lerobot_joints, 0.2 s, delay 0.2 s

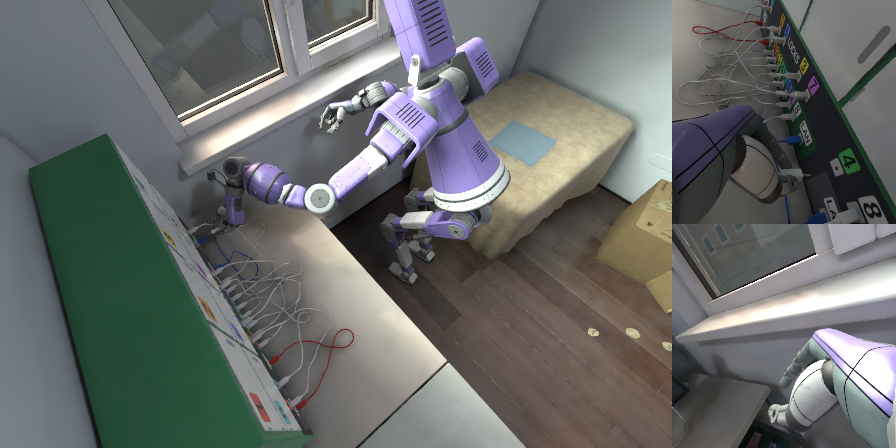R joints 78 8 -64 130 14 -81 108, 398 197 173, 0 84 -54, 100 0 0, 12, tips 15 28 124, 15 66 125, 6 44 74, -10 41 66. L joints 52 72 -2 75 24 -102 166, 393 744 127, 41 65 -64, 91 -24 35, 2, tips 16 -34 124, 16 -56 126, 7 -45 63, -10 -43 56. Torso joints 343. Base. Camera -327 858 1006, 41 -36 -84, -74 -66 -7
{"right_j1.pos": 77.9, "right_j2.pos": 7.8, "right_j3.pos": -63.7, "right_j4.pos": 129.9, "right_j5.pos": 13.9, "right_j6.pos": -81.0, "right_j7.pos": 108.1, "right_grip.pos": 13, "right_thumb_x.pos": 15.3, "right_thumb_y.pos": 27.6, "right_thumb_z.pos": 123.9, "right_index_x.pos": 15.2, "right_index_y.pos": 66.3, "right_index_z.pos": 125.3, "right_middle_x.pos": 6.3, "right_middle_y.pos": 43.6, "right_middle_z.pos": 74.0, "right_ring_x.pos": -9.9, "right_ring_y.pos": 40.6, "right_ring_z.pos": 65.8, "left_j1.pos": 51.7, "left_j2.pos": 72.4, "left_j3.pos": -2.4, "left_j4.pos": 75.3, "left_j5.pos": 24.0, "left_j6.pos": -102.1, "left_j7.pos": 165.5, "left_grip.pos": 2, "left_thumb_x.pos": 15.6, "left_thumb_y.pos": -33.7, "left_thumb_z.pos": 123.7, "left_index_x.pos": 16.0, "left_index_y.pos": -55.7, "left_index_z.pos": 125.6, "left_middle_x.pos": 6.7, "left_middle_y.pos": -45.0, "left_middle_z.pos": 62.8, "left_ring_x.pos": -10.1, "left_ring_y.pos": -43.0, "left_ring_z.pos": 55.6, "t1.pos": 343.5, "forward.pos": 0.0, "left.pos": 0.0, "turn_left.pos": 0.0}

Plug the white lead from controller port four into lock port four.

{"right_j1.pos": 77.9, "right_j2.pos": 7.8, "right_j3.pos": -63.7, "right_j4.pos": 130.0, "right_j5.pos": 13.9, "right_j6.pos": -81.0, "right_j7.pos": 108.1, "right_grip.pos": 13, "right_thumb_x.pos": 15.4, "right_thumb_y.pos": 26.8, "right_thumb_z.pos": 123.9, "right_index_x.pos": 15.1, "right_index_y.pos": 66.0, "right_index_z.pos": 125.3, "right_middle_x.pos": 6.3, "right_middle_y.pos": 43.7, "right_middle_z.pos": 74.3, "right_ring_x.pos": -9.9, "right_ring_y.pos": 40.9, "right_ring_z.pos": 65.5, "left_j1.pos": 72.8, "left_j2.pos": 64.9, "left_j3.pos": -13.8, "left_j4.pos": 57.2, "left_j5.pos": 11.2, "left_j6.pos": -98.8, "left_j7.pos": 163.1, "left_grip.pos": 0, "left_thumb_x.pos": 17.4, "left_thumb_y.pos": -47.2, "left_thumb_z.pos": 119.6, "left_index_x.pos": 18.1, "left_index_y.pos": -42.1, "left_index_z.pos": 119.7, "left_middle_x.pos": 6.7, "left_middle_y.pos": -45.0, "left_middle_z.pos": 62.7, "left_ring_x.pos": -10.0, "left_ring_y.pos": -42.6, "left_ring_z.pos": 55.8, "t1.pos": 343.4, "forward.pos": 0.0, "left.pos": 0.0, "turn_left.pos": 0.0}
